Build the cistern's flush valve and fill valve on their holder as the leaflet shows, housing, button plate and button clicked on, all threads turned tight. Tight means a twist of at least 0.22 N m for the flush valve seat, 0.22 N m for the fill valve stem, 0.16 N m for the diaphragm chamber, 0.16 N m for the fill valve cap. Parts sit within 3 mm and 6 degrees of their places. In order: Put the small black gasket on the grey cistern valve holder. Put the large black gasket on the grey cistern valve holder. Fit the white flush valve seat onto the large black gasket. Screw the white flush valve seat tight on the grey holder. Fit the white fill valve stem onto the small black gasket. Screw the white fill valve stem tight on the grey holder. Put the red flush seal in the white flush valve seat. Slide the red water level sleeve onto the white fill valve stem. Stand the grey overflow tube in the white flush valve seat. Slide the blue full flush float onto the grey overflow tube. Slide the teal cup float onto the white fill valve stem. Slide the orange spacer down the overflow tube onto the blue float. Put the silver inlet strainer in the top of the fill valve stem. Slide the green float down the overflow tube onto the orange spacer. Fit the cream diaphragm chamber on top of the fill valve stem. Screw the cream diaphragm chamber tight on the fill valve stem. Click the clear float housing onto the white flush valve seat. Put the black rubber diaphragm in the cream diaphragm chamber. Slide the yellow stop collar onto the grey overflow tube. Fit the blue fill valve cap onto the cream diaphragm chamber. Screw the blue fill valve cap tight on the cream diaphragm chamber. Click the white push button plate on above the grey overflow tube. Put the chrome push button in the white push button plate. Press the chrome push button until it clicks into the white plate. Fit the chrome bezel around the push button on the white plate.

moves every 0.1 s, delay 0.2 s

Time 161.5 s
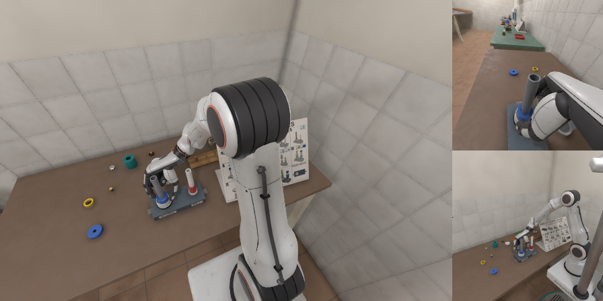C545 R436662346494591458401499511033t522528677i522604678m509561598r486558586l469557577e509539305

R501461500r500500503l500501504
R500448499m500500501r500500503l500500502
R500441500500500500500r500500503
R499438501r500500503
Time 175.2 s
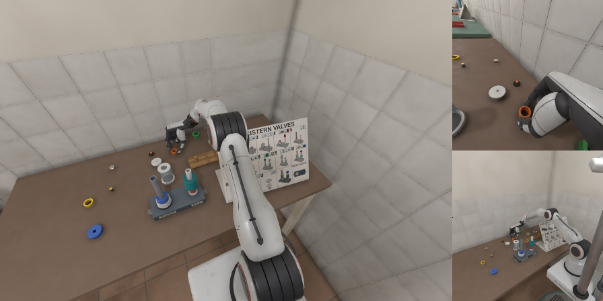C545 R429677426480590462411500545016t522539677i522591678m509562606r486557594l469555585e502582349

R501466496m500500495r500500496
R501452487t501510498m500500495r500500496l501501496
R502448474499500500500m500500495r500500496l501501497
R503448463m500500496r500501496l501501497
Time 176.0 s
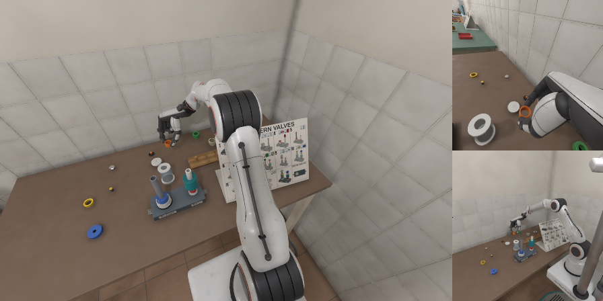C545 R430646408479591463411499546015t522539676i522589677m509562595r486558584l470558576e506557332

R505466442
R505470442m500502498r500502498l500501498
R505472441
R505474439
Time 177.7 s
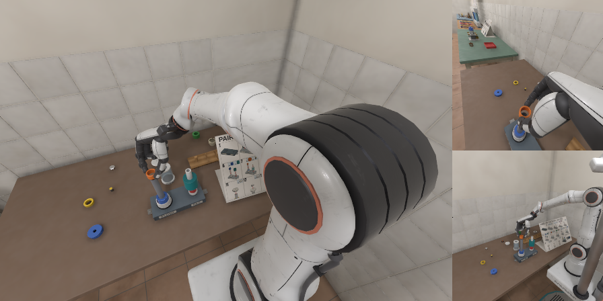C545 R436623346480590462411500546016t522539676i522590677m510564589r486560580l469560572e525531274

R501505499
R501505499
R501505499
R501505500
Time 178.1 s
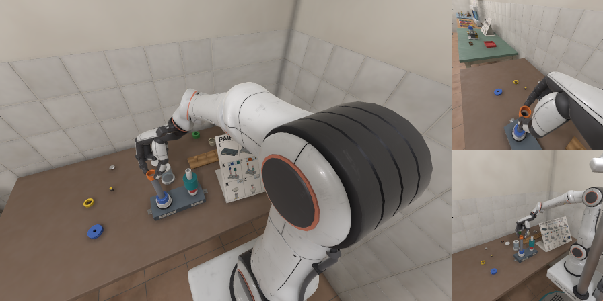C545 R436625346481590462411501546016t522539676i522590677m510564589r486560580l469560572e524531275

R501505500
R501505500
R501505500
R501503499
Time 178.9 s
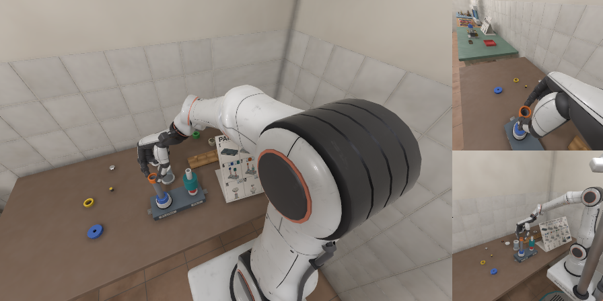C545 R436629346481590462411500546016t522539676i522590677m510564589r486560580l469560572e524531276

R500527500
R500535500
R501535500
R501532500
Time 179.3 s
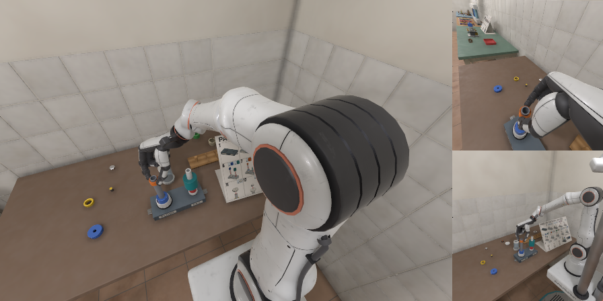C545 R436635346481591462411501546016t522540676i522590677m510564589r486560580l469560572e522531279

R501528500
R501523500
R501518499
R501514499
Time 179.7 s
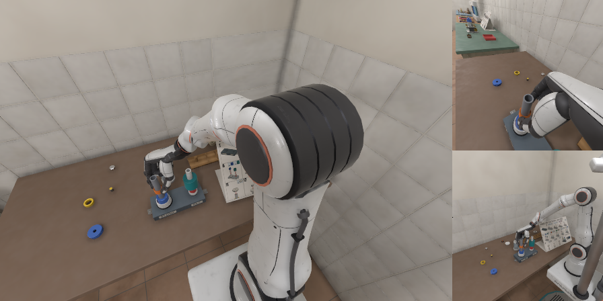C545 R436649346481590461411501546016t522540676i522590677m510564589r486560580l469560572e518533287

R501510499t500507499i500494499
R501505500500499500500t500502500i500498500
Rt500499500i501500500
Rt500498500i500501500
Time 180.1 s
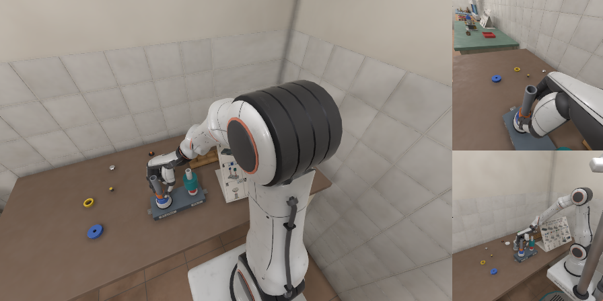C545 R436656346481590462411501546016t522540676i522590678m510564589r486560580l469560572e516533290

Rt500498500i500502500
Rt500498500i500502500
Rt500495500i500506500m500499502r500499502l500499502
Ri500507500m500501505r500496504
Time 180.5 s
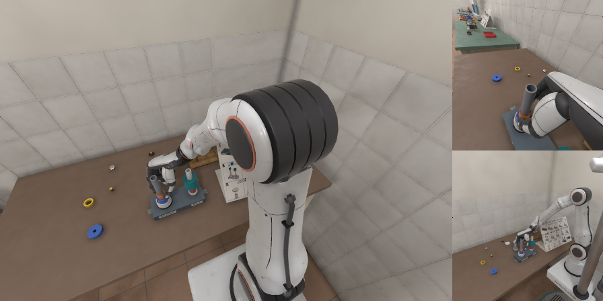C545 R436656346481590461411501545019t522537677i522592678m510564589r486560580l469560572e516534291

Rm500497510r500498508l501497507
Rm499498511r500499506l502496506
R501492500i500501500m499499509r500500504l501498507
R501478500m500500503r500500503l500499505
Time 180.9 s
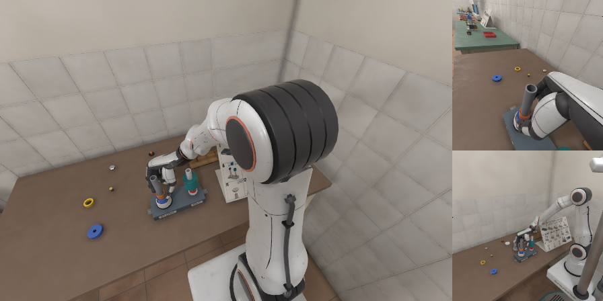C545 R436656346481590461411501545027t522533677i522599678m510563595r486557584l469558576e516534291

R501465500500501500500i499501500m500500503r500500503l500500504
R501460499500502500500i499500500r500500503
R500460499500502500500r500500503
R500463500500502500500r500500503
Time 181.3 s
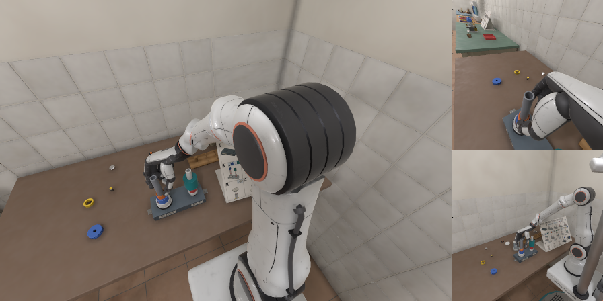C545 R436648347481590462411500546027t522532677i522600678m509561603r486557590l469555583e519532286

R501469500500502500500
R501475500
R501480500499501500500
R501485500
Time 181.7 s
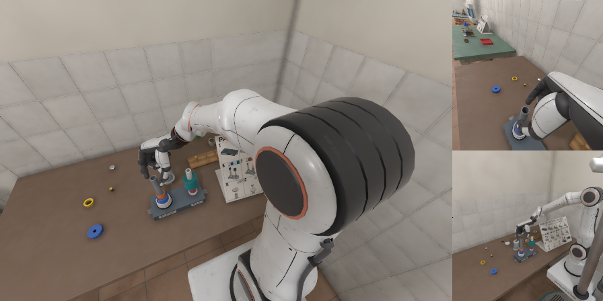C545 R436632347479591463413500549027t522532677i521601678m509561605r486557594l470555584e524531276

R501490500
R500495500500500500500
hold
hold
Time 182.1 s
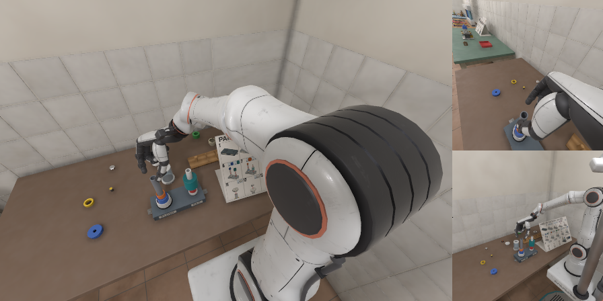C545 R436626346479590463413500550027t522532677i521601678m509561605r486557594l470555584e525531274

hold
Rt500499500i500501500m500501501
Rt499490502i501511502m499501512
Rt499474502i502527502m498513542
Rt500466501i506537500m497550565
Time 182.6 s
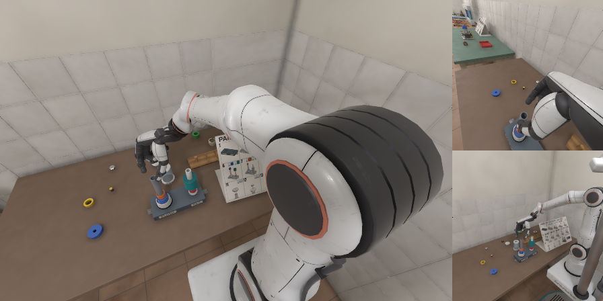C545 R436625346479590463413500550029t522532677i521602678m509561606r486557594l470555584e525531274

Rt501466497i510532497m500581554
Rt501478496i509518497m502569525
Rm503533502
Rm501511499
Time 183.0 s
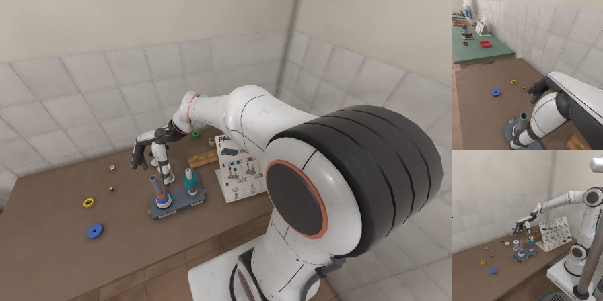C545 R436625346479590463413500550123t521491677i530645678m507628678r486557594l470555584e525531274

Ri501501500
hold
Rm500501500
R501497500
R501491500
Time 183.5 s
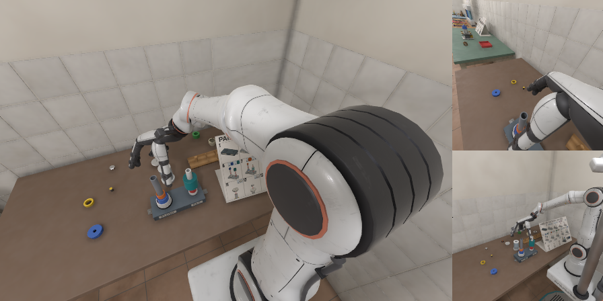C545 R436625347479590463413500550136t522485675i534649677m509648678r486557594l470555584e525531274

R498487500501499500500
R494486501502498499500
R487491503503497498500t500509501i500492501m500494500
R480496504504496498500t500515501i500487501m500488500
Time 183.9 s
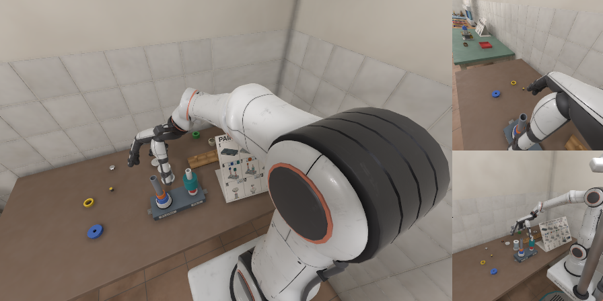C545 R435622347479591463413500550136t522485675i534648677m509649678r486557594l470555584e525531273

R476502505504495498500t500514501i500488500m500487500
R474505506504495498500t499512500i500489500m500488500
R473507507505496499500t500512500i500489500m500488500
R474507506505496499500t500513500i500488500m500488500
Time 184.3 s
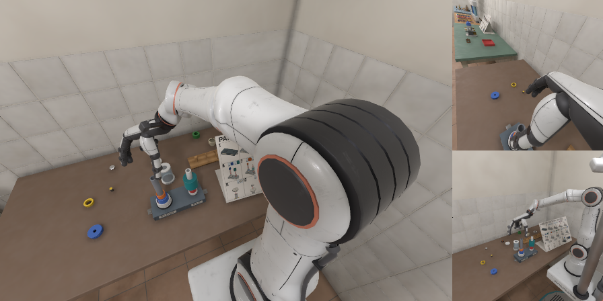C545 R427621349484593467410501545116t522499677i534635678m509637678r486557594l470555584e523531277

R475508505505496499500t500512500i500489500m500488500
R475510506505496500500t500510500i500489500m500488500
R476510506504497500500t500509500i500488500m500488500
R476510506504497500500t500509500i500488500m500488500
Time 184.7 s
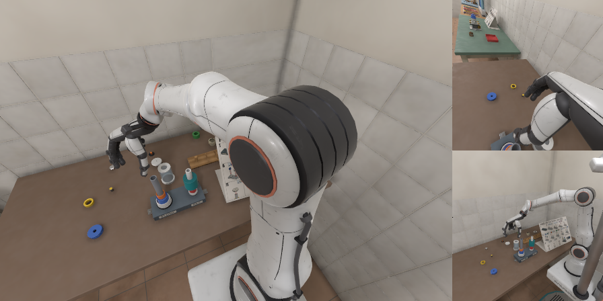C545 R416624352490595472408501538085t521514677i534620678m508622678r486557594l470555584e516532285

R476511505505496500500t500509500i500488500m501488500
R476512505505496500500t500509500i500487500m501488500
R476512505505497500500t500509500i500487500m500488500
R477513506505497500500t500510500i500487500m500488500
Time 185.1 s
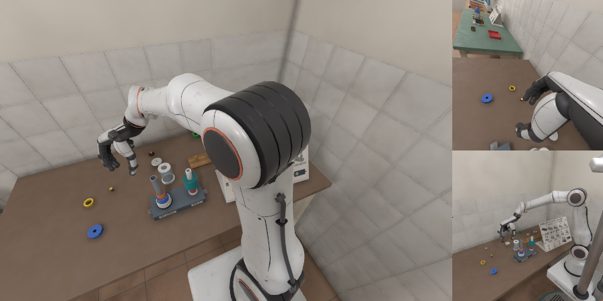C545 R405629354493597477405501532058t521526677i534605678m509606678r486557594l470555584e509535291

R478513505504497500500t500511500i500494500m500490500
R478514505504497500500t500511500i500495500m500495500
R479514505505497500500t500501499i500497499
R479515505505496501500t500504499i499495499m500496499r500500497l501500498
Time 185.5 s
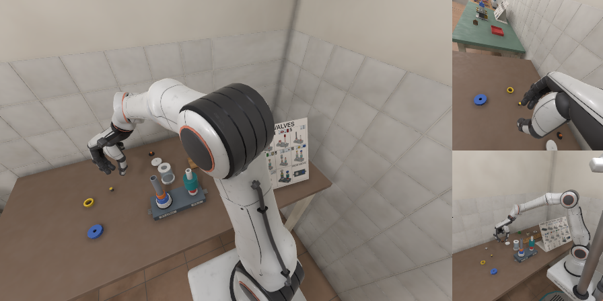C545 R395636357496598483404501527030t521538677i534589678m509590678r486557594l470555584e500538297

R480516504504496501500t499500500i500499500m500499500r499500500l501500500
R481517505504497500500t500505500i500499500m500499500r500500499
R481517504504497500500t501507498i500498499m500498499r500501497l500501497
R482518504504497501500t501500500i500501500m500501500r500500501l500500501
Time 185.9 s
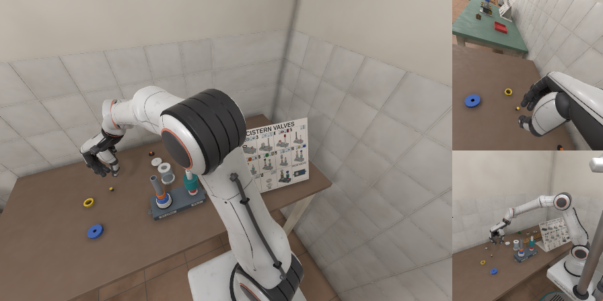C545 R385643360498599488402501521020t521544676i533585678m509586677r486557592l470555583e492543302

R484519504504497501500t500499501i500503501
R485520504504497501500
R487520503504498501500i500501500
R491520502503498500500
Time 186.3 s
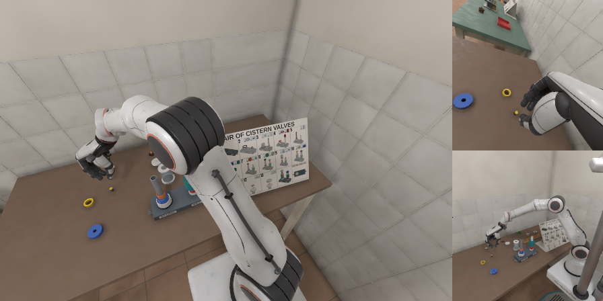C545 R376651362499600494401501516019t522546676i533586678m509587677r486557593l470555584e485548306

R493519501502498501500
R495518501502498501500
R498516501
R500514500501500501500
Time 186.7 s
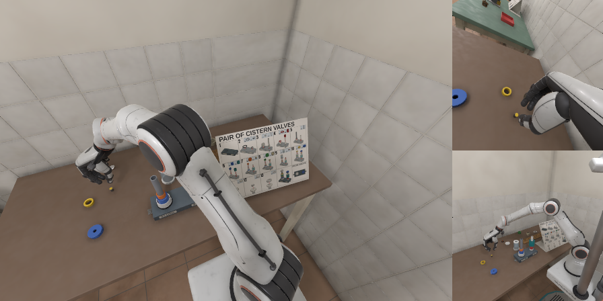C545 R371660363500600497401500513020t522546677i533587678m509587678r486557594l470555585e479553309

R501511500
R502509499501500500500
R502506499
R501502499
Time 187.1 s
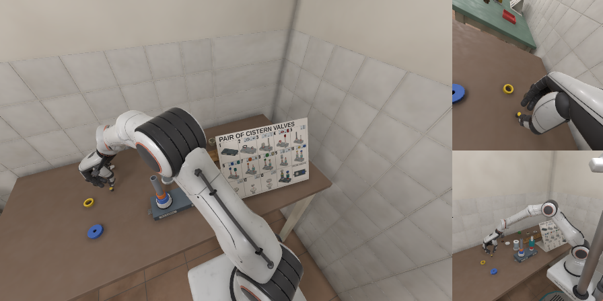C545 R370667364500600499401500512020t522546677i533587678m509587678r486557594l470555585e477556310

hold
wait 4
R502498500
hold
hold
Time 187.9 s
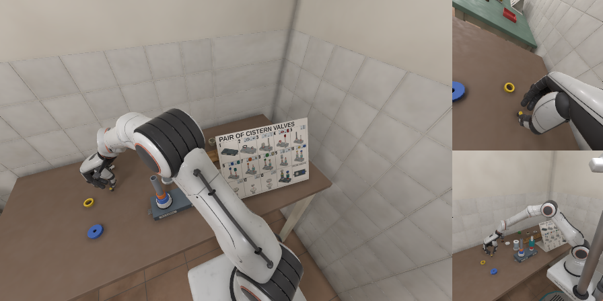C545 R370669363500600500401500512020t522546677i533587678m509587678r486557594l470555585e477556310

hold
R501506499
R501513499
R502516499
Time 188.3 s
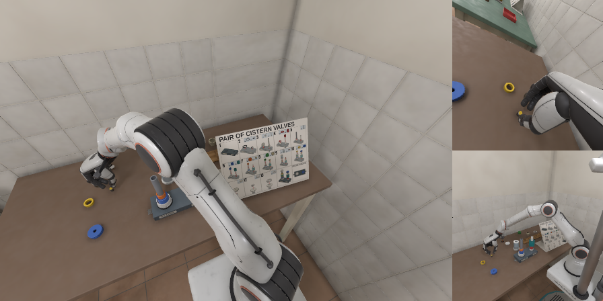C545 R370669364500600500401500512020t522546677i533587678m509587678r486557594l470555585e477556310

R502512499500500501500
R502509499
R501506500
hold
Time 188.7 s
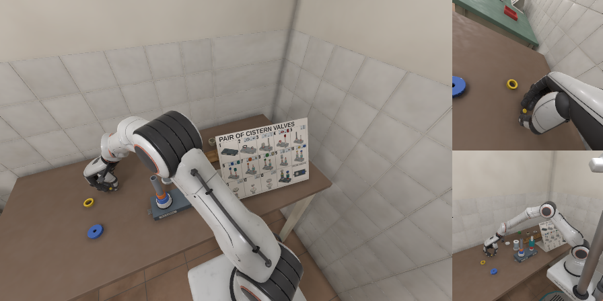C545 R370675363499600499401499512020t522546677i533587678m509587678r486557594l470555585e475558311

hold
Rt500503500i500498500m500498500
Rt500506500i500496500m500496500
Ri500495500m500496500
Rt499505500i500495500m500496500
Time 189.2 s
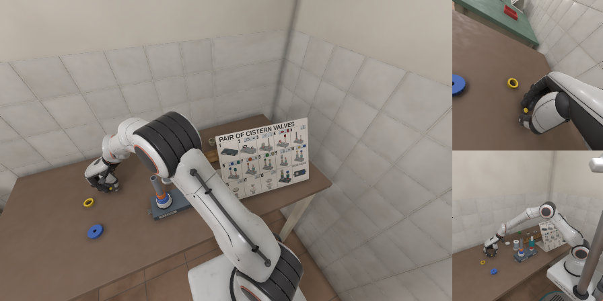C545 R370677364499600499401499512019t522547677i533587678m509587678r486557594l470555585e475559312

Rt499505500i500495500m500496500
Rt500505500i500495500m500495500
Rt500505500i500495500m500495500
Rt500502499i500499500m500499500
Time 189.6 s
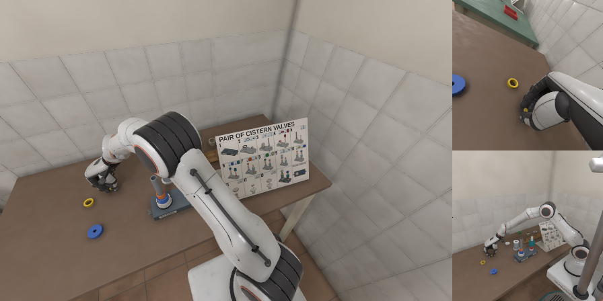C545 R370677364499600499401499512006t521554677i534580678m509582678r486557594l470555585e475559312

Rt501506498i499498499m500499499r500500498l500500499
Rt501509497i499497498m499498498r500500496l501500496
Rm499497498r500500496l501501496
Rt501507498m500496499r500500496l501501496
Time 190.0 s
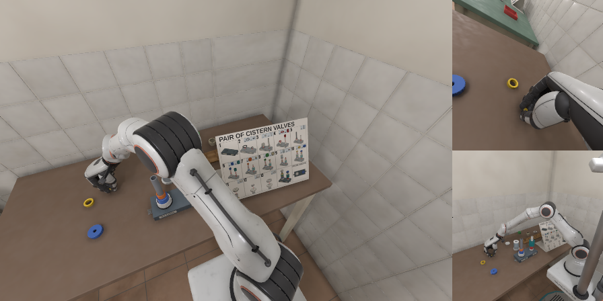C545 R370677364499600499401499512003t521555677i534578678m509580678r486557594l470555584e475559312

Rt500504499m500497499r500500496l501501496
Ri499497499m500498499r500500496
Rr500501496l500501497
R501496499t501505498
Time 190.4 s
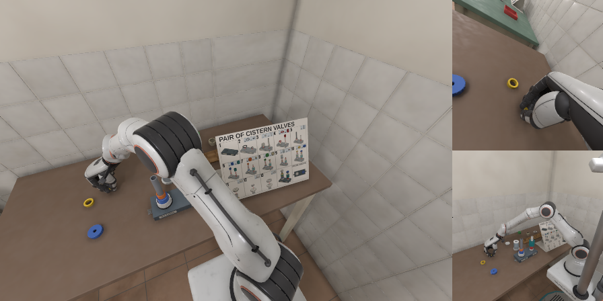C545 R370677363499600499401499512000t521557677i534578678m509579678r486557588l470556579e475559312

R502483499500501500500
R505468499r499502499
R517455499500502500500
R530451498500504500500t501506498i499496499r499502498l500501499
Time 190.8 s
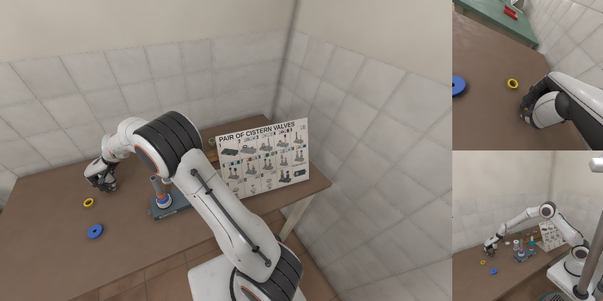C545 R371674363499600499401499512000t521557676i534578678m509579677r486558584l470557576e476558311

R542452497500505500500
R549459496499505499500
R554464496499505499500t501506498m500497499r500501498l501500499
R556467496499505499500t501507498l501500498
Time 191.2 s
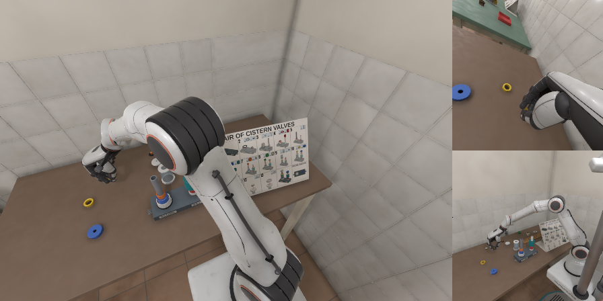C545 R381655363498600500402498518000t521557676i534578678m509579677r485560583l469558575e488546304

R559470495499505498500r500501498l500501498
R559473495499505498500r500501498
R560476496499505498500
R562477496499505498500
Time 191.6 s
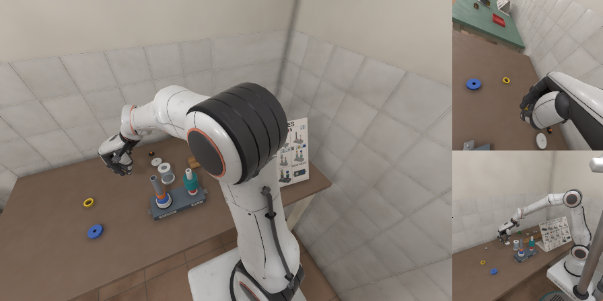C545 R405641361497600500403497526000t521557676i534578678m509579678r486560581l469559573e507535292

R562479495499505498500
R561480495499505498500
R562483496499505497500
R562486496499506497500
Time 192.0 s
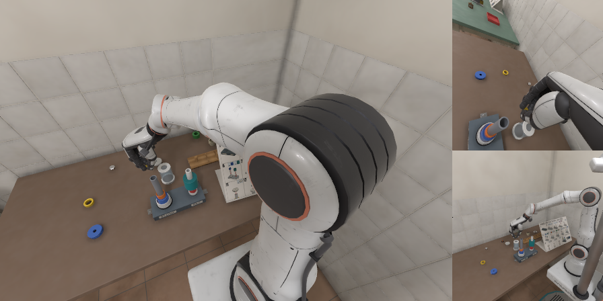C545 R430631359497600500406497534000t521557676i534578678m509579678r486561580l469560573e523531276

R558490496499506498500
R551496496499505498500
R534507498499504497500
R517515499
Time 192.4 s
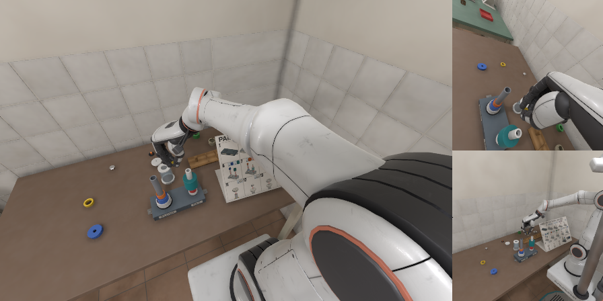C545 R456625358496600500409496542000t521557676i534578678m509579678r486561580l469560573e532532259

R507513500
Rt501506499
Rt501505499m500498499r500500501l501499501
Ri499497499r500499502
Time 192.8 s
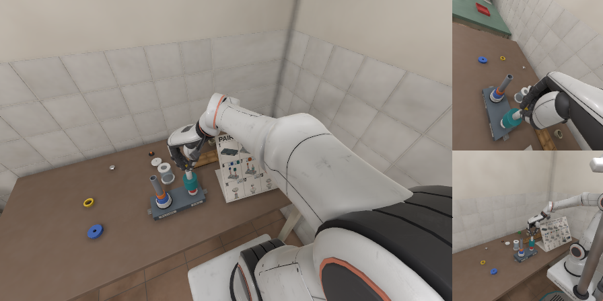C545 R465629357498600500411498545000t521557676i534578678m509579678r486561580l469560573e532533255

Rl501499502
hold
R500500500
R500501501
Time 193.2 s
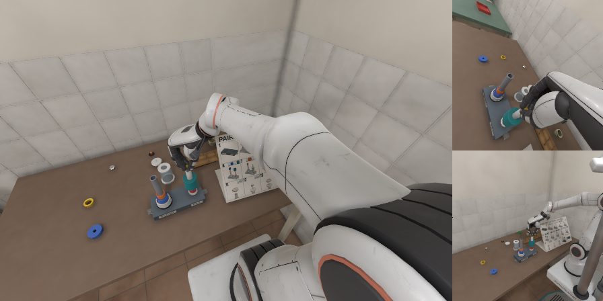C545 R466629357499600500411499545000t521557677i533578678m509579678r486560582l469558574e532533255

hold
hold
hold
hold
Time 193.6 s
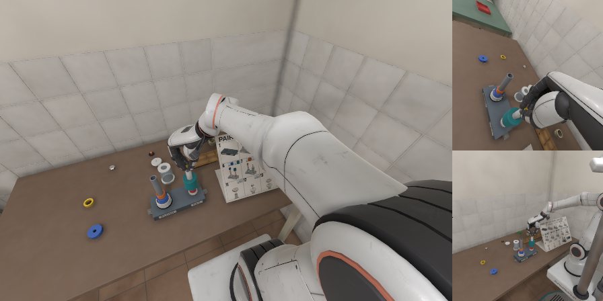C545 R465629357499600500411499545000t521557677i533578678m509579678r486560582l469558575e532533256

R500501499
R500503499
R500504500
R501505500
R501505500
R501503500
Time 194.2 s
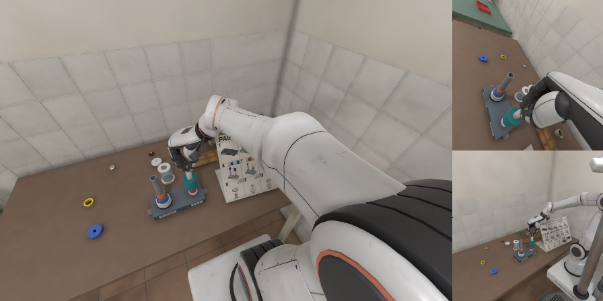C545 R465630357499600500411499545000t521557677i533578678m509579678r486560582l469558575e531533256

hold
hold
Rr500500501
R500500500500499500500t500502499i500499500m500499500r500499502l501499502
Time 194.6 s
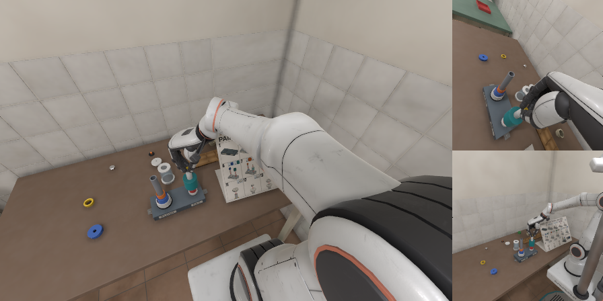C545 R465632357499600500411499545000t521557677i533578678m509579677r486560582l469558575e531533257

Rt500496500i500503500m500503500r500498506l500500504
Rt500490500i500508500m500507500l501498507
Rt500490500i500509500m500507500l500499505
Rt500493500i500506500r500500503
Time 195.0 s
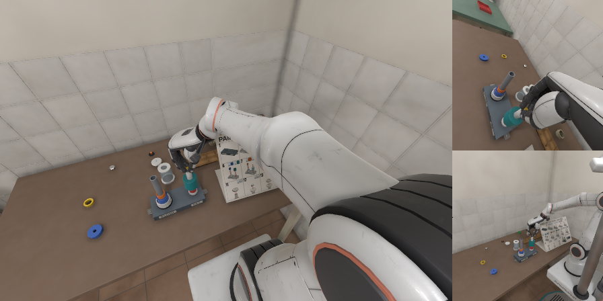C545 R465632357499600500410499544002t521556676i534579678m509580678r486559585l469558577e531533257

Ri500502500r500500503l500500503
Rr500500503
R501498500r500500503
R501491500l501499501
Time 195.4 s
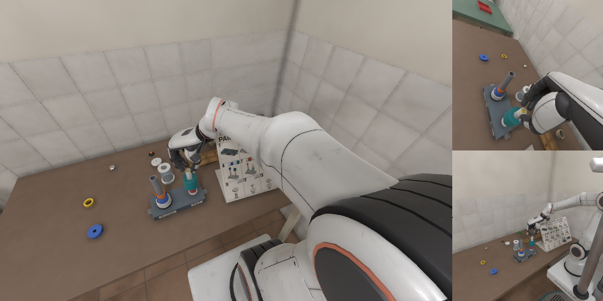C545 R465632357499600500410499544020t521546676i534588678m509587678r486558590l469556583e531533257

R501483500500502500500r500499502
R500482500500510500500
R500486499500518500500
R501490499500522500500
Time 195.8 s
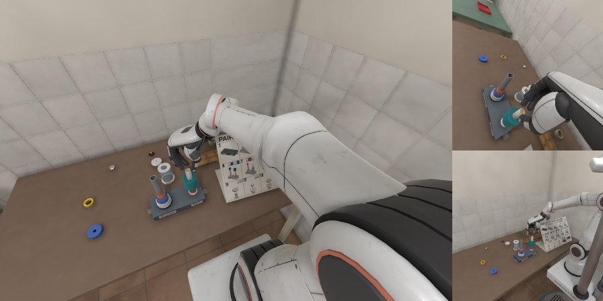C545 R465628357499600500411499545020t521546676i534588678m509587678r486557593l470555585e532533255

R500490499500522500500
R500491500500521500500
R500494500501513500500
hold
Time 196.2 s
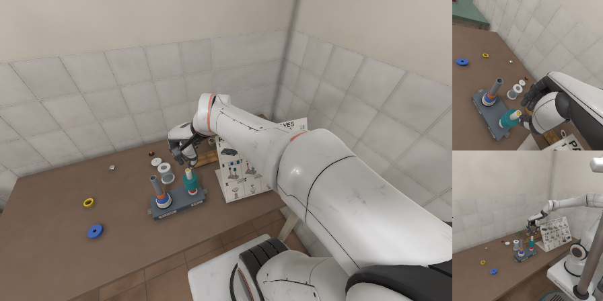C545 R465623357499600499429500570020t521546676i534588678m509587678r486557594l470555585e537535248

R500499500500501499500
hold
hold
hold
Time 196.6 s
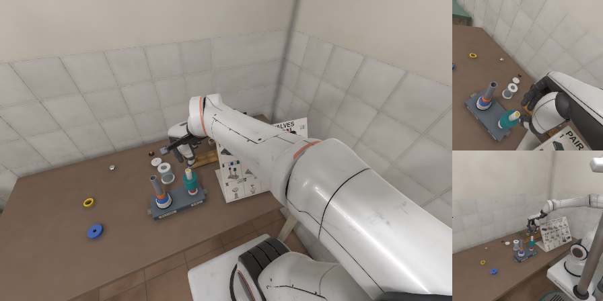C545 R465622357499600500438499578020t521546676i534588678m509587678r486557594l470555585e540536247

Rt500496501i500506501m500498498
Rt499479503i498524504m499484484
Rt500462503i496540503m499474459
Rt501449498i493544498m500481446
Rt501462496i493535494m501493454
